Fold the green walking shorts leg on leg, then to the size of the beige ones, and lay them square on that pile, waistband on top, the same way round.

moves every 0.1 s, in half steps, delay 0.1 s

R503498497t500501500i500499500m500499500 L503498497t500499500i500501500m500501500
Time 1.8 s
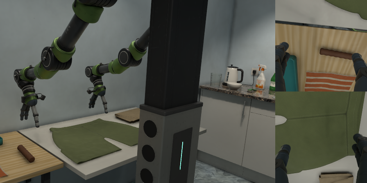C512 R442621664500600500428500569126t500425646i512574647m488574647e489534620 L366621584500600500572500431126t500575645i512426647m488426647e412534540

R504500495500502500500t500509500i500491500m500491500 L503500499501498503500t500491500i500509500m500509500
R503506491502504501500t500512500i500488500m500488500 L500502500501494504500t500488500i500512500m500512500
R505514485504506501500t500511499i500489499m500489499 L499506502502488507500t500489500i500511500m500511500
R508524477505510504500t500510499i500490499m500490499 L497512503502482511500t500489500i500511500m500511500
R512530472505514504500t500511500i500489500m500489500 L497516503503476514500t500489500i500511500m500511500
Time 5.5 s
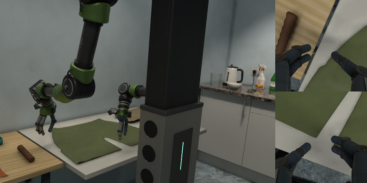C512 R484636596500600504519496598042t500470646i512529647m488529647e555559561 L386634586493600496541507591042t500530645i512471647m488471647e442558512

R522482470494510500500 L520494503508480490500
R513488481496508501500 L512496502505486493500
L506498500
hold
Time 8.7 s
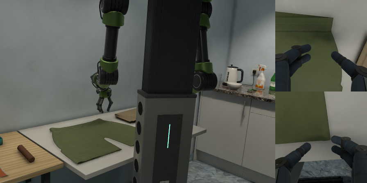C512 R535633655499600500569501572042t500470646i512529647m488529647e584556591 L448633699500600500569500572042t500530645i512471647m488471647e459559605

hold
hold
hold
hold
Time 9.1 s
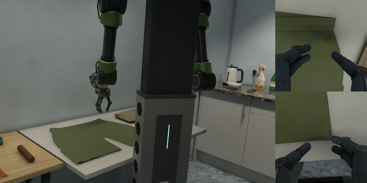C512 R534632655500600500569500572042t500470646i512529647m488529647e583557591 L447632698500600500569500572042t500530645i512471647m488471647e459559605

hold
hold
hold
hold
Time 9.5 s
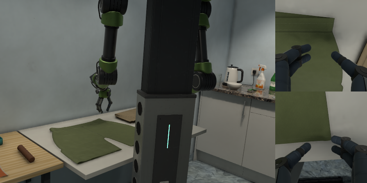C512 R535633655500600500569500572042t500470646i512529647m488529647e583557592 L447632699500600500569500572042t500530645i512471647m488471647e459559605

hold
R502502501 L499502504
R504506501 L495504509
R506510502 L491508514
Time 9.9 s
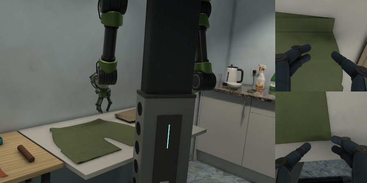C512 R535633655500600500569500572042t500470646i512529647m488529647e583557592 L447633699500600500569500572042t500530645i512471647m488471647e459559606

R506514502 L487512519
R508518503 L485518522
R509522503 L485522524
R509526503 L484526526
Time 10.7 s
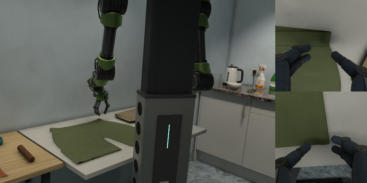C512 R537641657500600500569500572042t500470646i512529647m488529647e581557593 L442641707500600500569500572042t500530645i512471647m488471647e455555617

R502532501500498500500 L491532512
R502534501 L492534510
R503538499 L495536507
R503536499 L498534506
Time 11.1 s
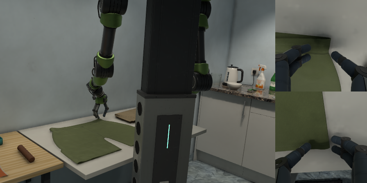C512 R537647657500600500569500573042t500470646i512529647m488529647e579558595 L440647710500600500569500572042t500530645i512471647m488471647e452552623

R501532498 L499530502
R501524498 L501524498
R501516498 L501516498
R501508498
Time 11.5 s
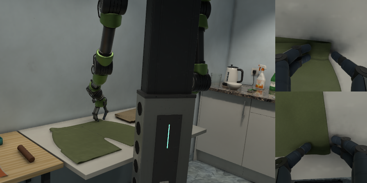C512 R538652657500600500569500573042t500470646i512529647m488529647e578559598 L440652710500600500569500572042t500530645i512471647m488471647e451549629

L501506496
hold
R501504498
Rt500499500
Rt500504500i500496500m500496500 Lt500496500i500504500m500504500
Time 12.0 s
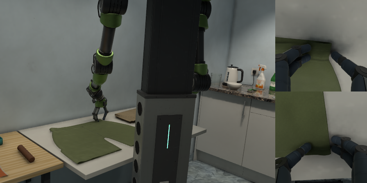C512 R537653657499600500569501573042t500470645i512529647m488529647e578559598 L440653710500600500569501573042t500530645i512471646m488471646e450548630

R499504497t500505500i500495500m500495500 L499504496t500495500i500505500
R498504495i500495500m500495500 L498504493t500495500m500505500
R498504495t500505500i500495500m500495500 L498504493t500495500i500505500m500504500
R498504495t500504500i500495500m500495500 L498504493t500495500m500504500
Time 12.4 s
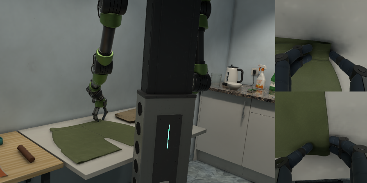C512 R537653657499600500569501573034t500474645i512524647m488524647e578559598 L440653710499600500569501573034t500525645i512474646m488474646e450549630

R499504496t500504500i500495500m500495500 L498504493t500495500i500504500m500504500
R499504496t500504500i500495500m500495500 L498504493t500495500i500504501
R498504495t500504500i500495500m500495500 L498504493t500495500i500504501m500504501
R498504495i500495500m500495500 L498504493t500495500i500504501
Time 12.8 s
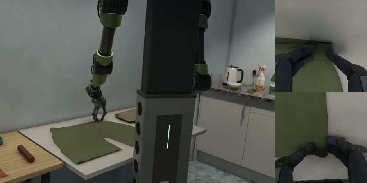C512 R536653656499600500569501573023t500478645i512518647m488518647e579559598 L439653709500600500569500573024t500519646i512478646m488478646e450549629

R498504495t500504501i500495500m500495500 L498504493t500495500i500505500m500504500
R498504495i500495500m500495500 L498506493t500494500i500505500m500505500
R498504495t500504501i500494500m500495500 L498506493t500494500i500505500m500505500
R498504495t500505500i500494500m500495500 L498506493t500494499i500505500
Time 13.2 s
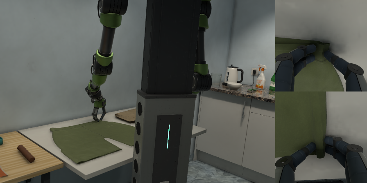C512 R536653655499600500569501573015t500481645i512513647m488513647e579559598 L438653709500600500569500573015t500514646i512482646m488482646e450549628

R499504496t500505500i500494500m500494500 L498506493t500494499i500505500m500504500
R499504496t500505500i500494500m500494500 L498506493t500494499i500505500m500504500
Rt500499500i500493499m500494499 Lt500495500m500504500
Rt500499500i500493499m500494499 Lt500499499i500500501m500504500
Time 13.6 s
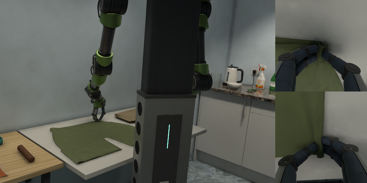C512 R535653655499600500569501573005t500486646i512508648m488507647e580559598 L438653708500600500569500572007t500510646i512486646m488485646e450550627

Ri500493499m500494500 Lt500499499i500499500m500504500
Rt500501500i500497499m500499500 Lt500492497i500504499m500504499
Rt500513495i500489494m500491495 Lt500481491i500513495m500513495
Rt500524489i500480489m500483490 Lt500472483i500522490m500521490
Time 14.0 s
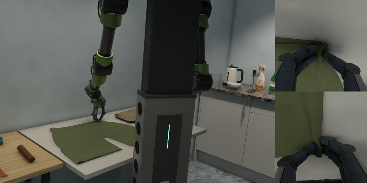C512 R535653655499600500569501573003t500484645i512505648m488504647e580559598 L438653708500600500569500572005t500508645i512486646m488485646e450550627

R501504496t500530483i500475485m500478486 Lt500473482i500524489m500523489
Ri500478487 L501504496
Rm500479488 Lt500476484i500522489
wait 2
R501496496 L499500496
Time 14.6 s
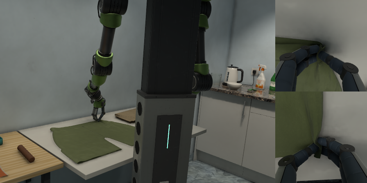C512 R535653655499600500569500573000t500488644i512501645m488501645e580559598 L438653708500600500569500572000t500503643i512488646m488487646e450550627

R501488496 L499496496
R498474493i500480488 L499488496
R496462492 L500480494
R493452489 L498472493
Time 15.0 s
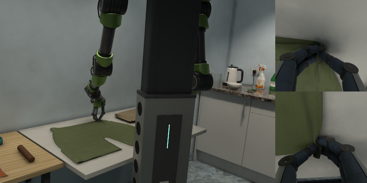C512 R535650654500600500569500573000t500488644i512500645m488501645e581558597 L438652708500600500569500572000t500503643i512488646m488487646e450551626

R492448486 L497468490
R489446483 L495466492
R487446484 L495468492
R487446483 L493470491
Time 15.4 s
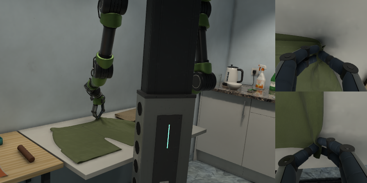C512 R533641652500600500569500573000t500488644i512500645m488501645e584557593 L437646706500600500569500572000t500503643i512488646m488487646e452553621

R485446482 L493472489
R484448479 L491470488
R481448476 L490470488
R479450475 L488472485
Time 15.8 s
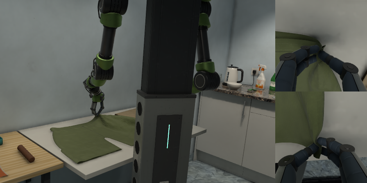C512 R530631649500600500569500573000t500488644i512500645m488501645e587556591 L435641705500600500569500572000t500502643i512488645m488487646e453555617

R477450475 L488474485
R478452473 L488474485
R478452473 L487476484
R476454472 L487476484
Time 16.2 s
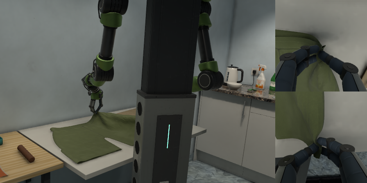C512 R526623645500600500569500573000t500488644i512500645m488501645e592555592 L433637702500600500569500572000t500502643i512488645m488487646e453556614

R474456471 L487476484
R473458469 L487476484
R474460467 L487478483
R472460466 L485478482
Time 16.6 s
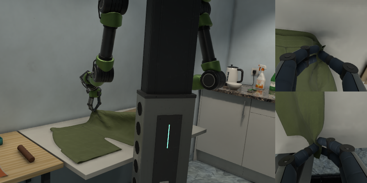C512 R521615640500600500569500573000t500488644i512500645m488501645e596554594 L431633700500600500569500572000t500502643i512488645m488487646e453557611

R470462466 L485480482
R471464468 L485482484
R474470471 L488486485
R481476476 L490488488
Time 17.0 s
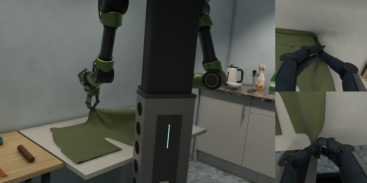C512 R516608634500600500569500573000t500488644i512500645m488501645e600555599 L428629697500600500569500572000t500502643i512488645m488487646e453558608

R485484482 L493490491
R491490488 L496494494
hold
hold
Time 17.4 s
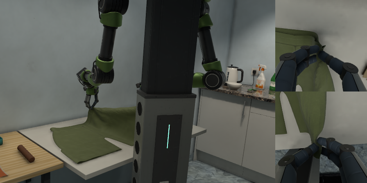C512 R513605632500600500569500573000t500488644i512500645m488501645e600555602 L427628696500600500569500572000t500502643i512488645m488487646e453558607

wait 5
L502498501
hold
hold
L501498498
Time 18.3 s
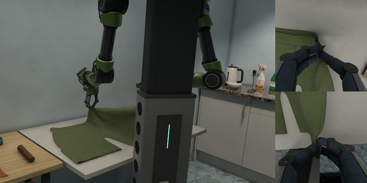C512 R513605632500600500569500573000t500488644i512500645m488501645e600555602 L427628696500600500569500572000t500502643i512488645m488487646e453558607

hold
B498503500
B494512500
B487525500
B480537500
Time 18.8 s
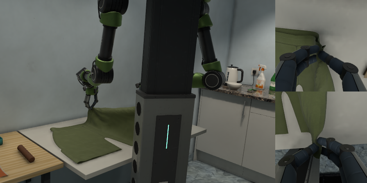C512 R512606630499600499569501573000t500488644i512500645m488501645e599555600 L425628694500600500569501572000t500502643i512488645m488487646e452558606

B475546500
B472552500
B471554500
B473550500
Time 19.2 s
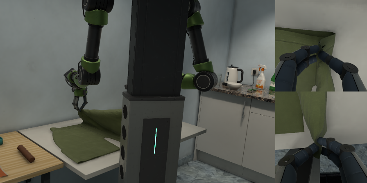C512 R495605612500600500569500573000t500488644i512500645m488501645e585555586 L408628676500600500569500573000t500502643i512488645m488487646e438558590

B477543500
B482533501
B488522501
hold
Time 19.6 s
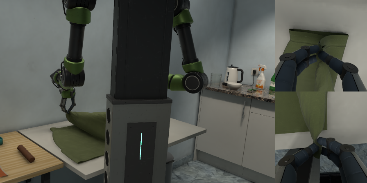C512 R481605597500600500569500573000t500488644i512500645m488501645e570555569 L394628662500600500569499573000t500502643i512488645m488487646e423558575

hold
hold
hold
hold
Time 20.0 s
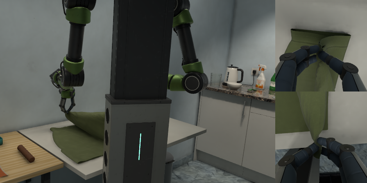C512 R481606598500600500569501573000t500488644i512500645m488501645e568555568 L395628662500600500569500573000t500502643i512488645m488487646e421558573

hold
hold
hold
hold
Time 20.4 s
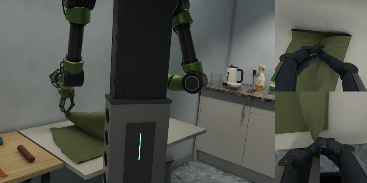C512 R480605597500600500569500573000t500488644i512500645m488501645e568555568 L394628661500600500569500573000t500502643i512488645m488487646e421558573

hold
hold
hold
hold
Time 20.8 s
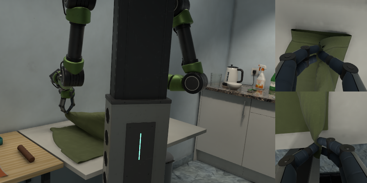C512 R481606598500600500569500573000t500488644i512500645m488501645e568555568 L394628662500600500569500573000t500502643i512488645m488487646e421558573

hold
hold
R496500494 L499500497
R490502488 L499500497503500499500
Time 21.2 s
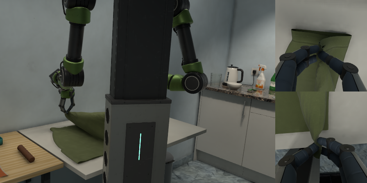C512 R481605597500600500569500573000t500488644i512500645m488501645e568555568 L394628661500600500569500573000t500502643i512488645m488487646e421558573

R482506479503500499500 L496502494503500497500
R476510472503500497500 L494504494506500494500
R468512465503500497500 L493506491506500494500
R463514461503500497500 L493506491509500493500
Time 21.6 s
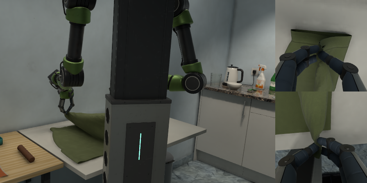C512 R477607594501600501569498573000t500488644i512500645m488501645e568556571 L393629661502600502569497573000t500502643i512488645m488487646e421558572

R461516460 L493506491509500493500
R463520461503500497500 L492508493509500493500
R465522462503502497500 L491510490507500492500
R465522462503502497500 L491510490507500492500
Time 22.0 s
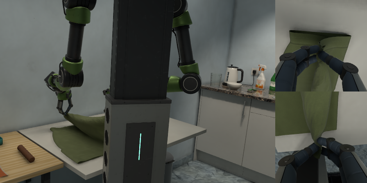C512 R470610587503600503569495573000t500488644i512500645m488501645e565557578 L392630660507599508568490572000t500502643i512488645m488487646e420558571

R465522462503500497500 L491510490507500492500
R465524462506500496500 L491508490509500493500
R466526464506500496500 L493510491509500493500
R466528464506500494500 L493510491509500493500
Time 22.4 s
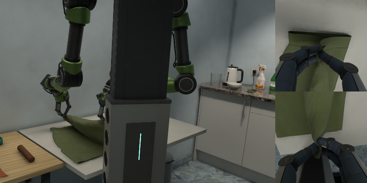C512 R464615581506600506569491572000t500488644i512500645m488501645e559559583 L390632659512599512568483572000t500502643i512488645m488487646e419558570

R468530465506500494500 L493512491509500493500
R468532465509500493500 L491512490509500493500
R470534466509500493500 L491512490509500493500
R470536466506500494500 L493512491509500493500
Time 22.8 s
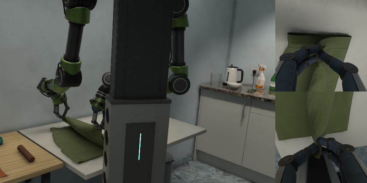C512 R458620575511599511568484571000t500488644i512500645m488501645e551561585 L389635657517597518567476570000t500502642i512488645m488487646e418558570

R470536466506500494500 L493514491509500493500
R470536466506500494500 L493514491510500491500
R472536466510500491500 L493514491510500491500
R471538468513500488500 L492514493510500491500
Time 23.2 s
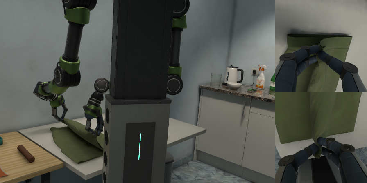C512 R452628569516597517567477570000t500488644i512500645m488501645e539562585 L387638656523594524565467569000t500502642i512488645m488487646e415558570

R471540468516500487500 L492516493509500493500
R473542469516500485500 L490516492507500492500
R475542470516500485500 L493516491509500493500
R475542470516500485500 L492518493510500491500
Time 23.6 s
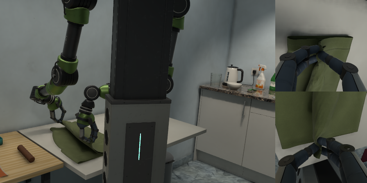C512 R447634564524594525565465568000t500488644i512501645m488501645e529561583 L386641655527592528563461567000t500502642i512488645m488487646e413557571

R475542470516500485500 L495520492510500491500
R475542470516500487500 L494518494509500493500
R478538473516500487500 L496518494506500494500
R481534476513500488500 L498516495506500494500
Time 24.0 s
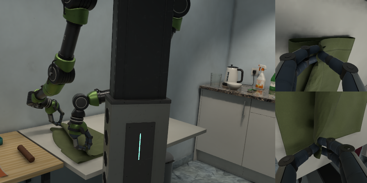C512 R442643559534587536560451563000t500488644i512501645m488501645e511557576 L384645654532588534561453564000t500502642i512488645m488487646e407555574

R488526481510500491500 L499514496
R490518486506500494500 L499510496503500497500
R497510490503500497500
hold
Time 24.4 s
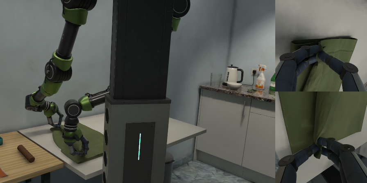C512 R439647557539583540557444560000t500488644i512501645m488501645e501553572 L384647653534587536560450563000t500502642i512488645m488487646e404553576

hold
hold
hold
hold
hold
